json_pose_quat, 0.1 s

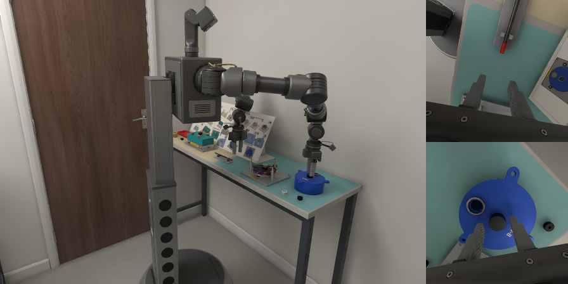R 568 -276 91, 0 0 -100, -37 -93 0, 44. L 351 107 91, 0 0 -100, 93 38 0, 39. Base. Camera -313 -1297 639, 33 89 -30, 94 -34 1
{"right": {"position": [0.568, -0.276, 0.091], "rotation": [0.001, 0.982, -0.188, -0.001], "gripper": 0.044}, "left": {"position": [0.351, 0.107, 0.091], "rotation": [0.000, -0.558, -0.830, 0.002], "gripper": 0.039}, "base": [0.000, 0.000, 0.000]}

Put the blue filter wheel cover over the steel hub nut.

{"right": {"position": [0.568, -0.276, 0.076], "rotation": [0.001, 0.982, -0.189, 0.001]}}
